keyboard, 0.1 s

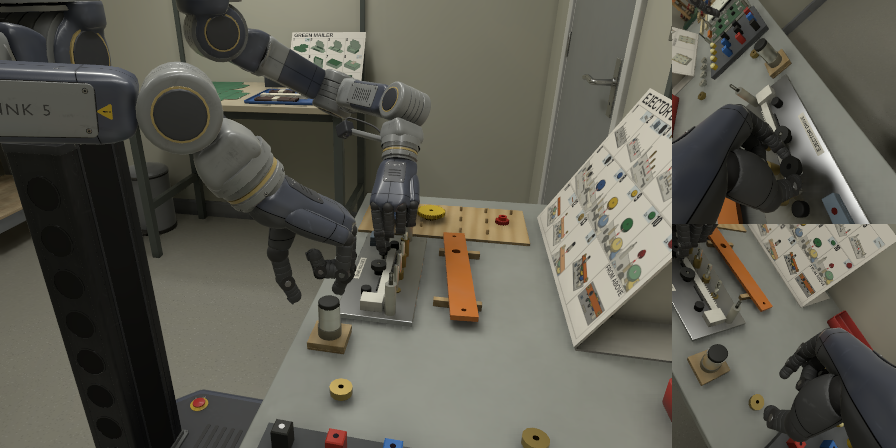R -27 289 466, 0 100 1, 96 0 29, 20, tips 15 22 124, 15 72 125, 6 43 74, -10 40 66, -21 39 59. L 74 384 760, 0 100 0, 24 0 97, 10, tips 16 -30 124, 15 -64 125, 7 -45 62, -10 -43 56, -22 -42 50. Base. Camera 426, -1 42 91, 100 2 0

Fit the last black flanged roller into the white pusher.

L> f2 x10
